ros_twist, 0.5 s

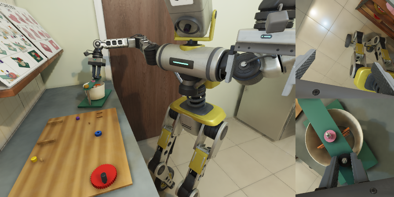R 231 -604 145, 34 16 -93, 45 -89 1, 24. L 195 281 309, 0 0 -100, 0 -100 0, 110. Base. Camera 613 359 441, -59 -67 -44, -74 67 -3

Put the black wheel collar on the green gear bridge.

right_twist: {linear: {x: 0.000, y: 0.000, z: -0.006}, angular: {x: 0.00, y: 0.00, z: 0.00}}
right_gripper: {position: 0.039}
left_twist: {linear: {x: 0.000, y: 0.000, z: 0.000}, angular: {x: 0.00, y: 0.00, z: 0.00}}
left_gripper: {position: 0.110}
cmd_vel: {linear: {x: 0.000, y: 0.000}, angular: {z: 0.000}}
